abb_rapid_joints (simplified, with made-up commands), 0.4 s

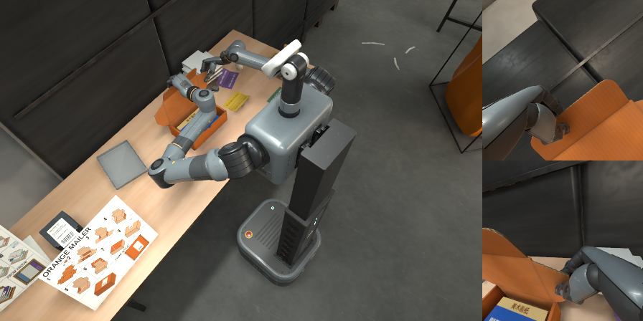R joints 25 40 -20 96 66 -53 38, 649 -146 1071, -6 71 -70, 100 4 -4, 0, tips 16 39 123, 24 52 125, 6 53 124, -13 53 121. L joints 50 45 -70 114 -20 -77 92, 622 33 1184, 70 2 -72, -72 0 -70, 0, tips 16 -39 123, 24 -54 124, 6 -54 124, -13 -54 121. Torso joints 807. Base. Camera -306 580 2237, 37 -36 -86, -74 -67 -4
T_ROB_R: MoveAbsJ [24.9,39.7,-20.5,96.3,65.9,-53.1,38.0], v10, fine, tool0;
T_ROB_R: g_MoveTo 0.0;
T_ROB_R: Set_thumb [16.3,38.6,123.5];
T_ROB_R: Set_index [23.9,51.8,124.6];
T_ROB_R: Set_middle [5.6,53.0,124.1];
T_ROB_R: Set_ring [-13.1,52.6,121.4];
T_ROB_L: MoveAbsJ [50.3,44.6,-70.2,113.5,-20.5,-76.7,91.8], v10, fine, tool0;
T_ROB_L: g_MoveTo 0.0;
T_ROB_L: Set_thumb [16.4,-39.3,122.7];
T_ROB_L: Set_index [24.1,-53.9,124.3];
T_ROB_L: Set_middle [5.6,-53.8,124.2];
T_ROB_L: Set_ring [-13.2,-54.2,121.4];
Set_torso [806.6];
Set_base [0.0,0.0,0.0];

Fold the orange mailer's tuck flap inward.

T_ROB_R: MoveAbsJ [25.2,39.5,-20.6,95.7,66.0,-53.1,38.0], v10, fine, tool0;
T_ROB_R: g_MoveTo 0.2;
T_ROB_R: Set_thumb [20.8,67.9,109.5];
T_ROB_R: Set_index [23.0,35.1,116.8];
T_ROB_R: Set_middle [5.6,48.1,121.2];
T_ROB_R: Set_ring [-13.0,46.1,118.5];
T_ROB_L: MoveAbsJ [46.3,43.2,-77.5,106.4,-46.8,-78.1,105.5], v80, fine, tool0;
T_ROB_L: g_MoveTo 0.2;
T_ROB_L: Set_thumb [20.5,-65.2,110.9];
T_ROB_L: Set_index [23.1,-37.8,117.3];
T_ROB_L: Set_middle [5.6,-45.7,120.2];
T_ROB_L: Set_ring [-13.2,-47.6,118.5];
Set_torso [807.8];
